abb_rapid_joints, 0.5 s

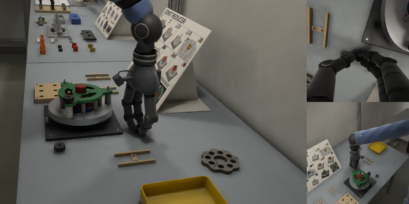R joints -12 132 -2 112 -57 31 40, 597 -618 26, 0 0 -100, 9 100 0, 15, tips 0 -19 177, 15 20 178, -15 18 178. Torso joints 411. Base. Camera 141 -1259 450, 56 72 -41, 81 -58 8
MoveAbsJ [-12.4,131.9,-2.1,111.6,-57.2,30.9,40.1], vmax, fine, tool0;
g_MoveTo 15.2;
Set_thumb [0.0,-18.8,176.7];
Set_index [15.2,19.7,178.3];
Set_middle [-15.2,18.3,177.9];
Set_torso [410.5];
Set_base [0.0,0.0,0.0];

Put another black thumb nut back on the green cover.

MoveAbsJ [-11.1,133.0,-2.0,110.9,-58.3,32.9,39.3], vmax, fine, tool0;
g_MoveTo 0.2;
Set_thumb [0.0,-9.9,173.1];
Set_index [15.2,12.1,175.6];
Set_middle [-15.2,11.7,175.7];
Set_base [0.0,0.1,0.0];
